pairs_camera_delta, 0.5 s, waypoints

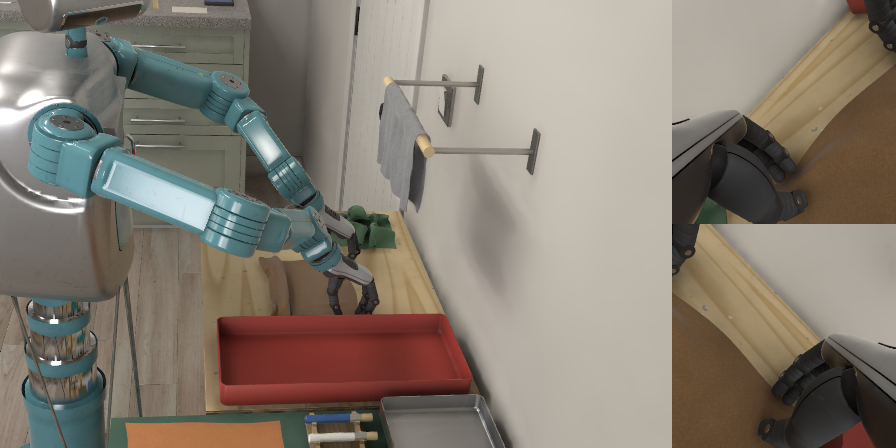R 27 172 1851, -7 89 46, 98 -3 21, 26, tips 15 26 124, 21 67 126, 4 67 125. L -3 87 2013, -7 89 46, -99 -2 -11, 20, tips 16 -30 123, 21 -64 125, 4 -66 125. Base. Camera 1019, 8 -88 -46

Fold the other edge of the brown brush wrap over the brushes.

R: position x=-4 y=+4 z=+0 rotation rx=-0.1 ry=-0.1 rz=+0.3 grip=-17 thumb thumb_x=+0 thumb_y=+7 thumb_z=+0 index index_x=+0 index_y=-12 index_z=+0 middle middle_x=+0 middle_y=-10 middle_z=+0 | L: position x=-5 y=+3 z=+2 rotation rx=+0.1 ry=-0.1 rz=+0.2 grip=-20 thumb thumb_x=+1 thumb_y=-17 thumb_z=-5 index index_x=+0 index_y=+13 index_z=-3 middle middle_x=+0 middle_y=+8 middle_z=-1 | base forward=+0 left=+0 turn_left=+0.0
